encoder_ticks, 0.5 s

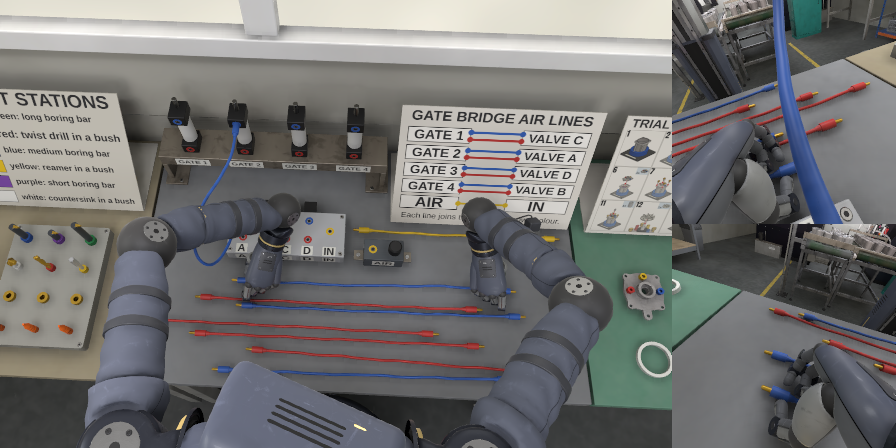R joints 76 40 -114 67 95 -99 -141, 449 -407 3, -2 -41 -91, -100 5 0, 10, tips 17 29 107, 18 65 108, 7 44 74, -10 41 66, -21 39 60. L joints 80 13 -123 67 -67 93 59, 443 181 3, 0 41 -91, 100 1 0, 10, tips 17 -29 107, 18 -65 108, 6 -44 74, -10 -40 66, -22 -39 60. Torso joints 743. Base. Camera 82 -48 1191, 40 2 -92, 5 -100 0
2910,2503,752,2810,3125,925,447,10,17,29,107,18,65,108,7,44,74,-10,41,66,-21,39,60,2959,2196,646,2810,1288,3110,2715,10,17,-29,107,18,-65,108,6,-44,74,-10,-40,66,-22,-39,60,743,0,0,2048

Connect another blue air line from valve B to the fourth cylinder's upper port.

2898,2494,754,2793,3122,933,442,10,17,29,107,18,65,108,7,44,74,-10,41,67,-21,39,60,2948,2190,644,2793,1283,3106,2703,10,18,-29,107,18,-65,108,6,-44,74,-10,-41,65,-21,-39,60,743,0,0,2048
